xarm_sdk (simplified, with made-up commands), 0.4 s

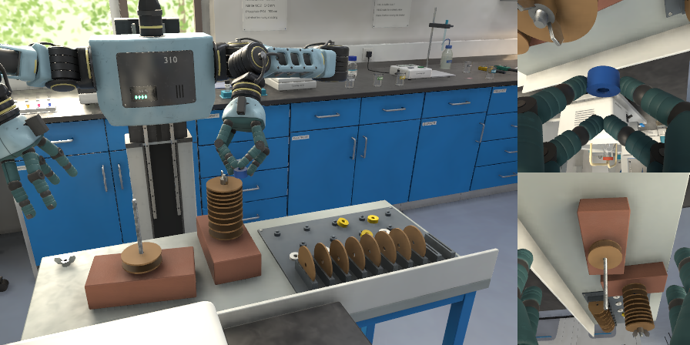R 522 -231 224, 7 37 -93, -99 17 0, 112, tips 19 -66 131, 19 66 131, -19 66 131, -19 -66 131. L 544 104 233, 55 -26 -79, 44 90 0, 21, tips 18 18 131, 19 -19 131, -19 -7 127, -19 7 128. Base. Camera 1255 -88 534, -87 28 -39, 31 95 0
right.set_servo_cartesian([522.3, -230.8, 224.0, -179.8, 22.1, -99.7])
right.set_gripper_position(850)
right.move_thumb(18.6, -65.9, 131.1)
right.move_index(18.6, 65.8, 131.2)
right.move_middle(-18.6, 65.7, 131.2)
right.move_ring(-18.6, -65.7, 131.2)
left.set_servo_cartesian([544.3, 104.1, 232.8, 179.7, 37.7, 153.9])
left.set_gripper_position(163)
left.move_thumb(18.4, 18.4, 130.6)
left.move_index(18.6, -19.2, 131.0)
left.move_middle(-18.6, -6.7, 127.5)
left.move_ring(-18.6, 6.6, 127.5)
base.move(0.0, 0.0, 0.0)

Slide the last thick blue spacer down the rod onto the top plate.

right.set_servo_cartesian([522.3, -231.4, 223.7, -179.8, 22.1, -99.7])
right.move_thumb(18.6, -65.8, 131.2)
right.move_index(18.6, 65.7, 131.2)
left.set_servo_cartesian([548.1, -33.1, 254.5, 180.1, 38.0, 135.9])
left.set_gripper_position(51)
left.move_thumb(18.4, 9.4, 127.8)
left.move_index(18.6, -4.3, 125.3)
left.move_middle(-18.6, -3.7, 126.3)
left.move_ring(-18.6, 3.6, 126.4)
